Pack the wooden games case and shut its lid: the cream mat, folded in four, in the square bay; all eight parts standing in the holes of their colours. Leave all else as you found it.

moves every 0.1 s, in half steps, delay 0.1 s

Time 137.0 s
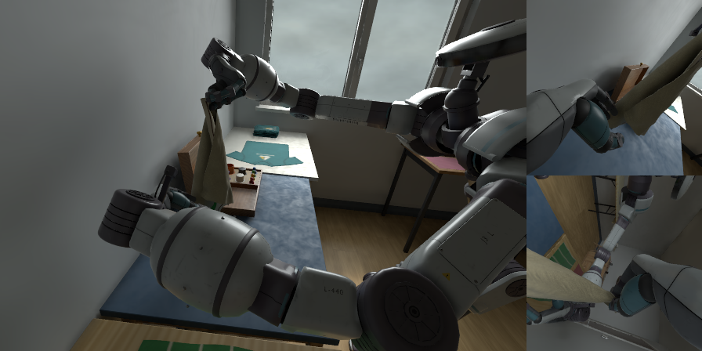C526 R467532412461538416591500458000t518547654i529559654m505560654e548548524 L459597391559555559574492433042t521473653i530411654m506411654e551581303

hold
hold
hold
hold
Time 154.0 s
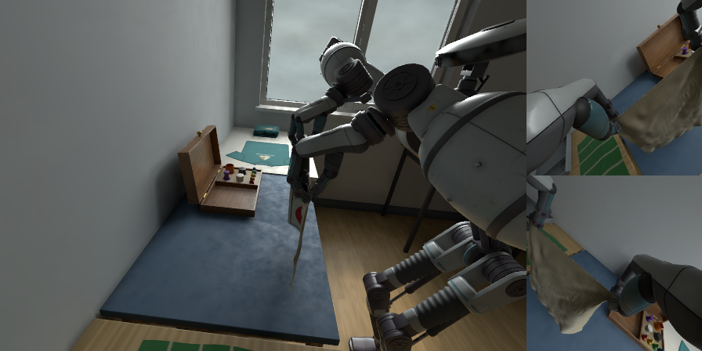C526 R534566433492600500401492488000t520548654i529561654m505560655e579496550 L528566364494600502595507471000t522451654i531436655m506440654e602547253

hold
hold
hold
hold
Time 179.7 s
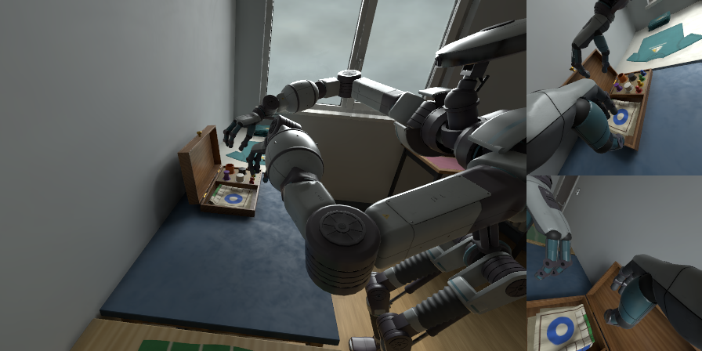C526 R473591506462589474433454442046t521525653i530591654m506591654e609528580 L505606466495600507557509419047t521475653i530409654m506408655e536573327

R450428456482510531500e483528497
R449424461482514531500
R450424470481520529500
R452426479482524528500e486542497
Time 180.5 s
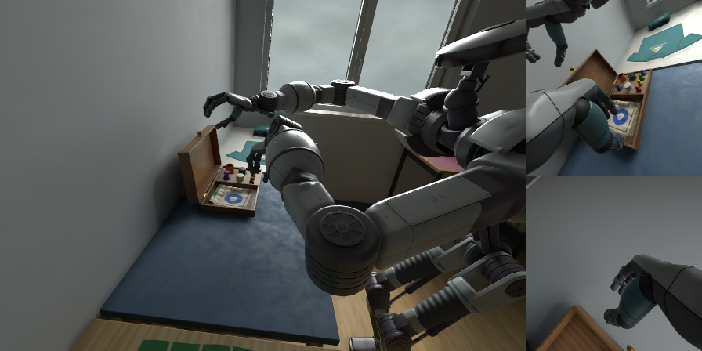C526 R453562496428564473443423470046t521525653i530591654m506592654e603539578 L504606466495600507557509419047t521475653i530409654m506408655e536573327

R479476531490534501500e490552496
R486492535493534493500e493550496
R495502538495532489500e496548496
R503514538498530483500e494546494
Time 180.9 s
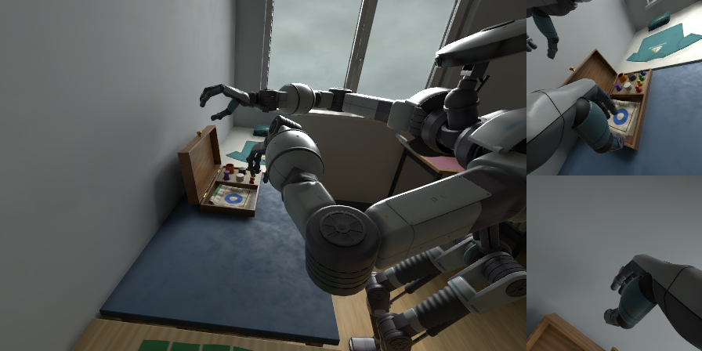C526 R448556503423563486438422490046t521525653i530591654m506592654e601548577 L505606466495600507557509419047t521475653i530409654m506408655e536573327

R512526536499526479500e494544494
R519530532499520476500e497542494
R523534527501516475500e502540496
R528536523502512473500e502536496
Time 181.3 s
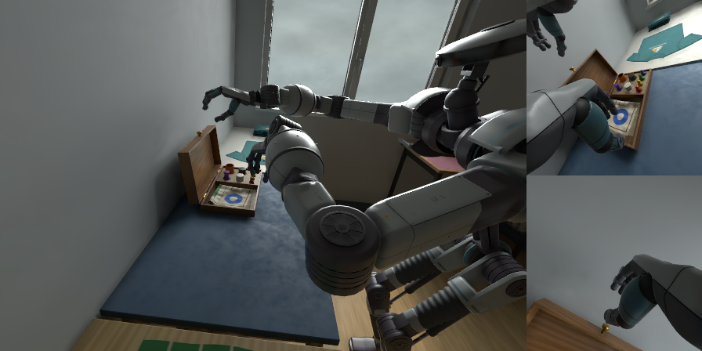C526 R451561510432573498427432503046t521525653i530591654m506592654e600557576 L505606466495600507557509419047t521475653i530409654m506408655e536573327

R531536518502510473500e502532496
R532534514502506473500e502528496
R531530512502504476500e503524497
R528528509500502480500e504520499
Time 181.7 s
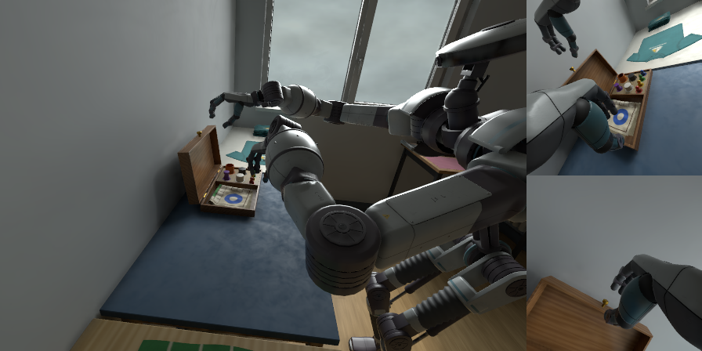C526 R459570515449586503415448508046t521525653i530591654m506592654e601565575 L504606466495600507557509419047t521475653i530409654m506408655e536573327

R525522506500500483500e503518497
R520514503500500486500e501512499
R514510503502500490500e501508499
R507506502
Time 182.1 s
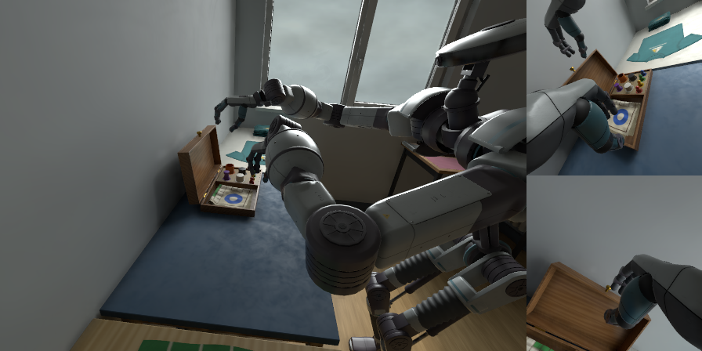C526 R464574516458590503410457508046t521525653i530591654m506592654e602568575 L504606466495600507557509419047t521475653i530409654m506408655e536573327

hold
hold
hold
R479504501 L499500476
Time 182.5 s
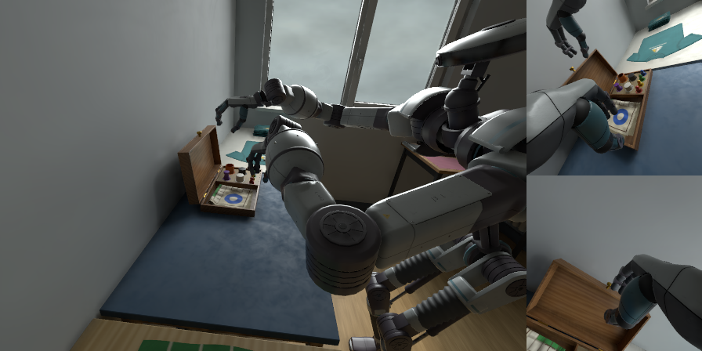C526 R465575516459591504409459508046t521525653i530591654m506592654e602568575 L505606466495600507557509419047t521475653i530409654m506408655e537573327

R458508502 L498500449
R439514500 L496500421
R431514503500500500500 L497500407e535492415
R426514504 L497500398e542488408
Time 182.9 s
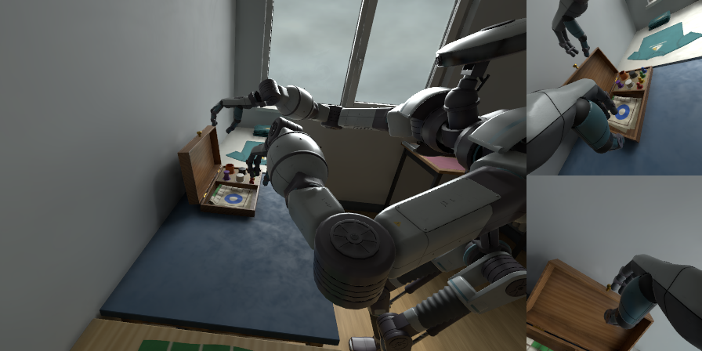C526 R457576517460591504409459508046t521525653i530591654m506592654e597570572 L504606457494600507557509419047t521475653i530409654m506408655e540573319

R429512507 L497498398e546488412
R439510506 L497498401e550486414
R453510503 L497500404
R473504501 L498500422
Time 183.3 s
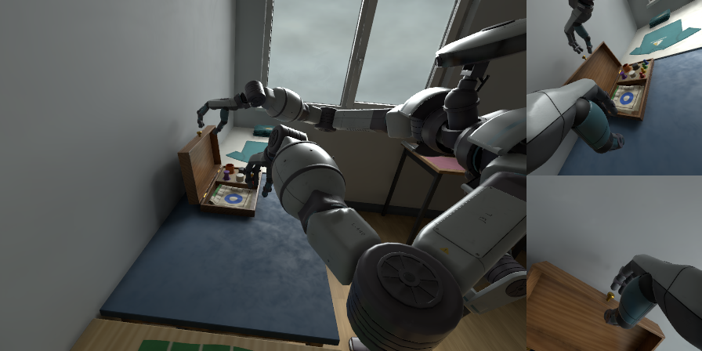C526 R442579518460592503409460508046t521525653i530591654m506592654e585572564 L503606433494600507557509419047t521475653i530409654m506408655e552570296

L500500442
L499500470
hold
hold
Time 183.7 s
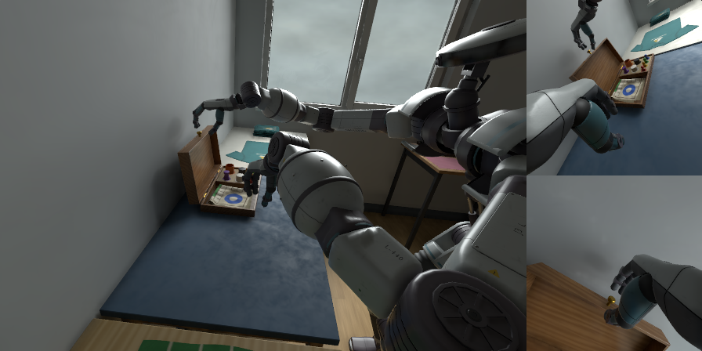C526 R440579518460591504409459508046t521525653i530591654m506592654e585572563 L503606423495600508557509419047t521476653i530409654m506408655e557569289

hold
hold
hold
hold
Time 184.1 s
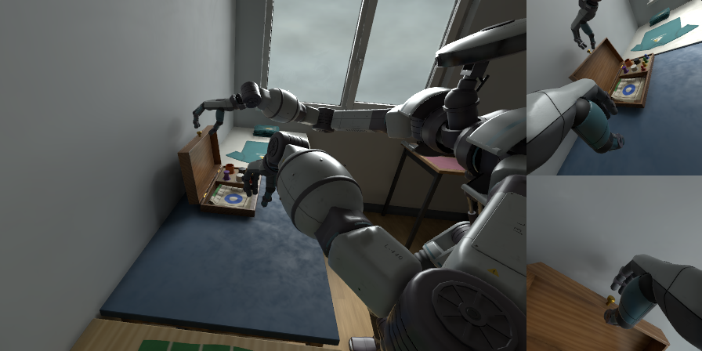C526 R439580518459591504409459508046t521525653i530591654m506592654e585572563 L503606423495600507557509419047t521476653i530409654m506408655e557569290

hold
R491520503 L500500500
R483538502
R479548501
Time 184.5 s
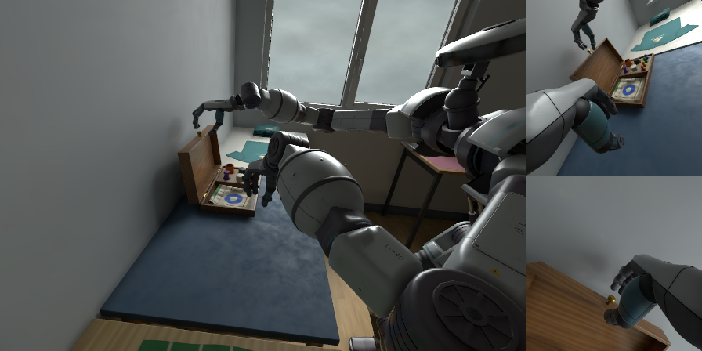C526 R438583518460591504409459508046t521525653i530591654m506592654e584574562 L503606423495600507557509419047t521476653i530409654m506408655e557569290

R482540501e496510493
R489526500
R497508500
hold
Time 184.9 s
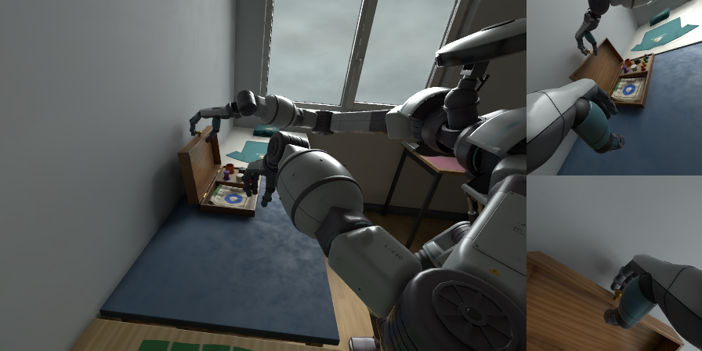C526 R435589518460591504409459508046t521525653i530591654m506592654e583575561 L503606423495600507557509419047t521476653i530409654m506408655e557569290

hold
R528490498499498499500t500503500m500499500
R557482496t500506500i500496500m500496500
R585478496m500500501
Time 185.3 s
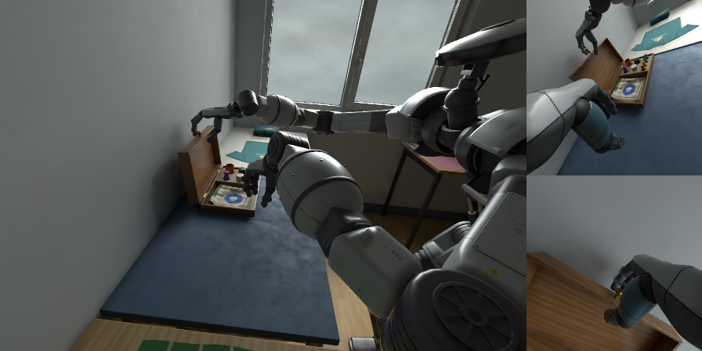C526 R439588518460592503409460508045t521526653i530591654m506592654e585575562 L503606423495600507557509419047t521476653i530409654m506408655e557569289

R599482494t501500500i500501500e564486547
R605492494500500503500t500502500i500501500m500500499e575488550
R603502496501500507500t500505499i500498500m500498499e585492549
R602522497501500518500t500510498i500493499m500497499e599504546
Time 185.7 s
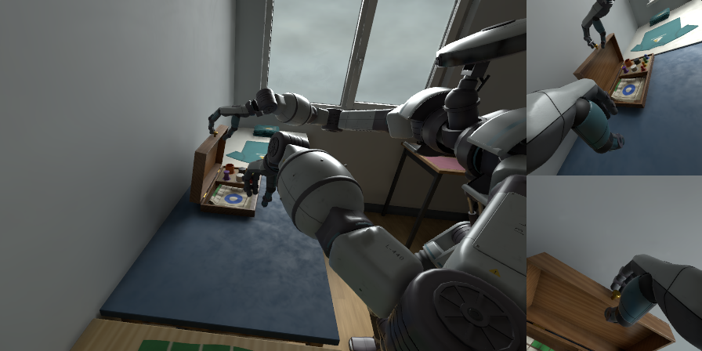C526 R459585517458591503410458508040t522530653i530591654m506591654e598573572 L503606423495600507557509419047t521476653i530409654m506408655e557569289

R599532497501500527500t501510498i500493499m500497500e611512544
R598550495502500531500t500503499i500497499m500499500e611512538
R594554494502500534500t500494501i500502501e605504532
R588564491501500533500t499485502i500508501m500505501e596502525
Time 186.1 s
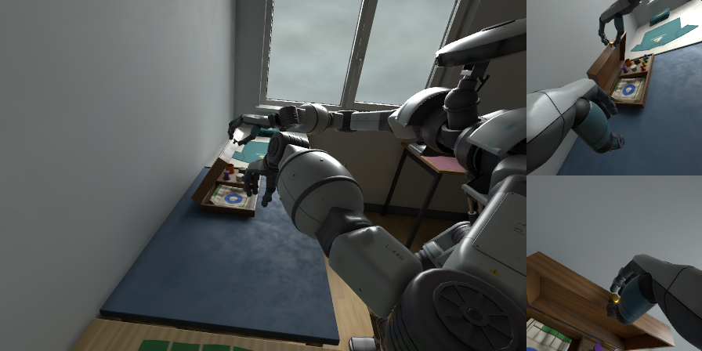C526 R479592516441581505420441507027t522539651i530584653m506588654e620575581 L503606423495600507557509419047t521476653i530409654m506408655e557569289

R582572491501500530500t499490502i500503501m500501501
R572582492502500523500t500490500i500504500m500503500
R564590495502500517500t500490500i500506500m500505500
R551592496501500513500t501489500i500508500m500507500
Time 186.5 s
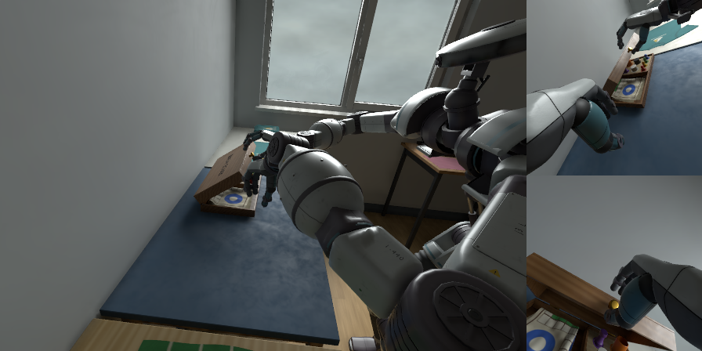C526 R496608514426567506434425506050t521521653i530592654m506592654e640578585 L503606423495600507557509419047t521476653i530409654m506408655e557569289

R541592497501500510500t500492500e528528495
R531586498501500507500e517528492
R521578499e512528492
R516568499499500501500t500503500e507528490
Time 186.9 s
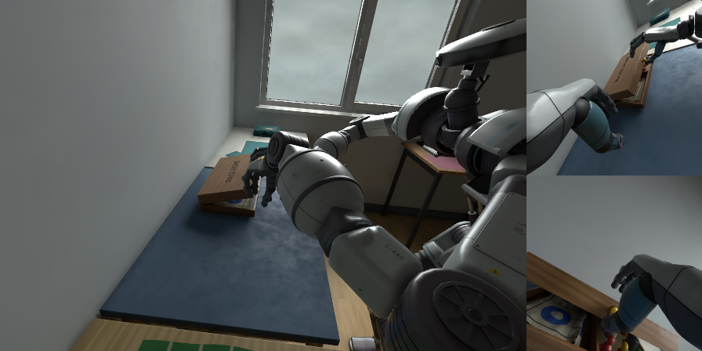C526 R502623513422562506438422505064t522512653i530597654m506597655e644583584 L503606423495600507557509419047t521476653i530409654m506408655e557569289

R508558500t500505500
R506548500t500506500
R503542500t500507500
R501536499t500507500
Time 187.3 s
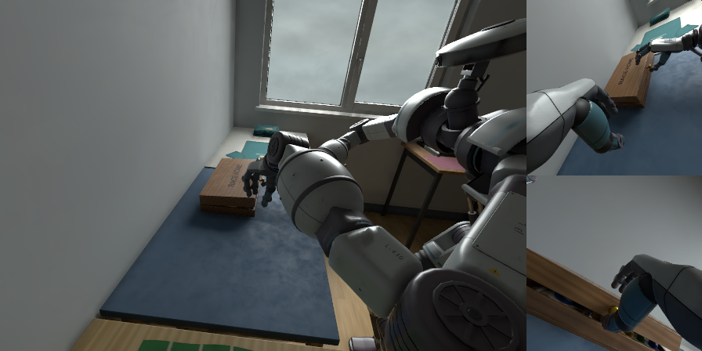C526 R504635513422562506438421506062t522514653i530597654m506597655e645588582 L503606423495600507557509419047t521476653i530409654m506408655e557569289

R501530499501500501500t500507499
R500518500
hold
Rt499499500
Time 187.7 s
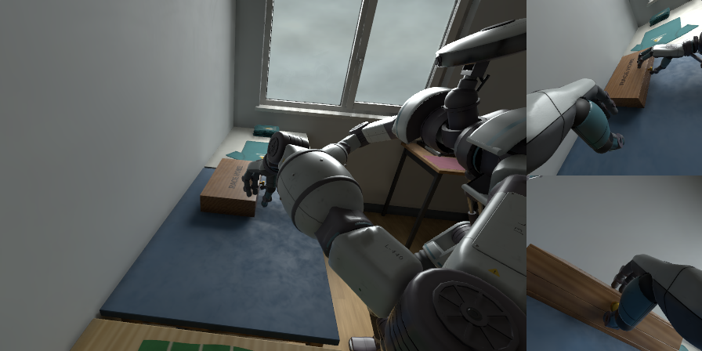C526 R504640513421561506439421505055t522521652i530597654m506597655e645592580 L503606423495600507557509419047t521476653i530409654m506408655e557569290

Rt499498501
R504500499499500499500t500496501i500501500m500501500
R523500498499500493500t500494501i500505500m500505500
R544496497499500487500t500491500i500508500m500508500
R555476497499500482500t500489500i500510500m500511500
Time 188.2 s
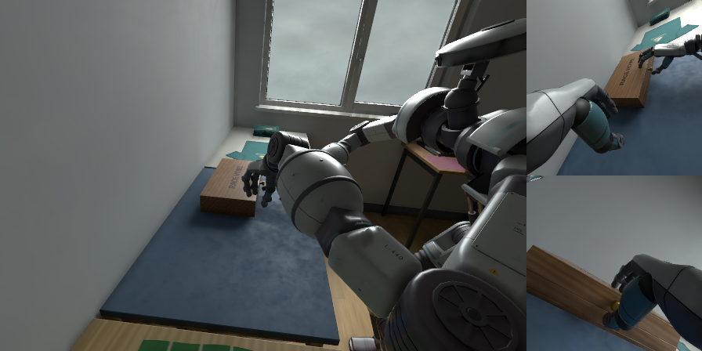C526 R507640513423564506436423506063t521516654i530600655m506600655e646591581 L503606423495600507557509419047t521476653i530409654m506408655e557569289

R550452497499500476500t500489500i500511500m500511500
R531424498498500469500t500491500m500509500
R514404498498500466500
R506394500497498465500
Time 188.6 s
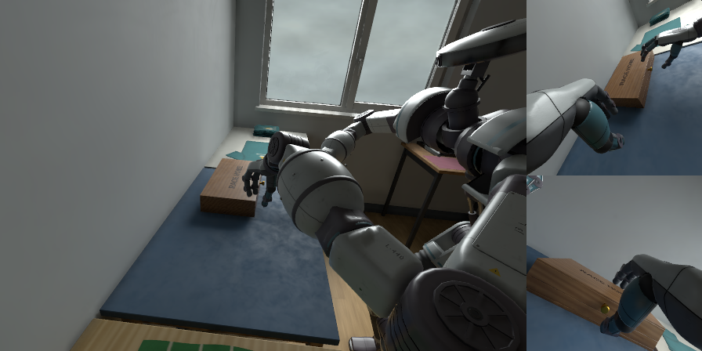C526 R517626512438579505422438507089t521503653i530612655m505613655e649572587 L503606423495600507557509419047t521476653i530409654m506408655e557569290

R506398500497498465500
R506414500497498470500
R506434497498500477500
R503464500499500487500
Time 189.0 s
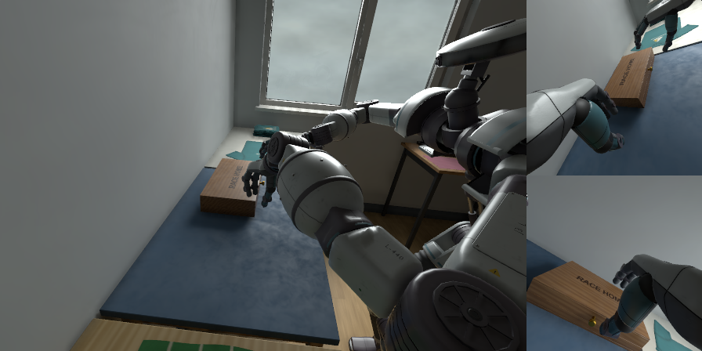C526 R519609512456590503411456508090t521502653i530612655m505614655e648560589 L503606423495600507557509419047t521476653i530409654m506408655e557569290

R500486500
hold
hold
hold
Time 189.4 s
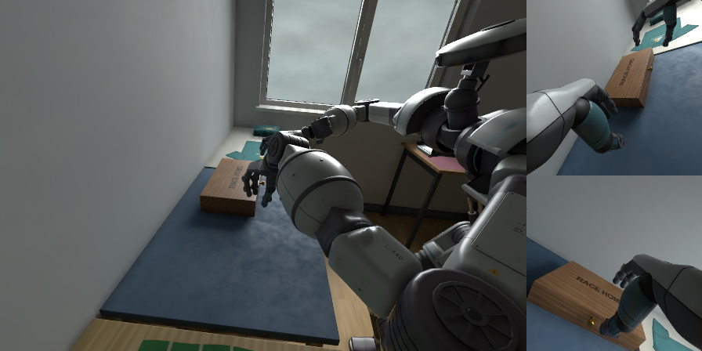C526 R519607512458591503410458508090t521502653i530612655m505614655e648560589 L503606423495600507557509419047t521476653i530409654m506408655e557569290

hold
hold
hold
hold
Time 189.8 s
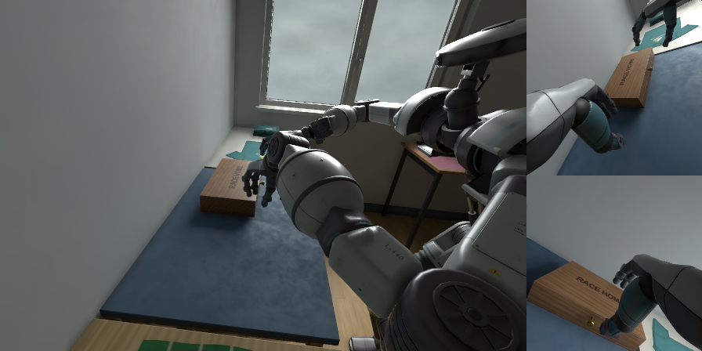C526 R519607512458591503410458508090t521502653i530612655m505614655e648560589 L503606423495600507557509419047t521476653i530409654m506408655e557569290

hold
hold
hold
hold
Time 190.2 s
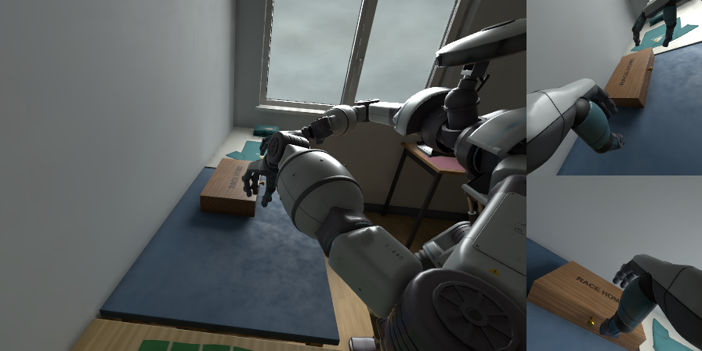C526 R519607512458591503410458508090t521502653i530612655m505614655e648560589 L503606423495600507557509419047t521476653i530409654m506408655e557569290

done
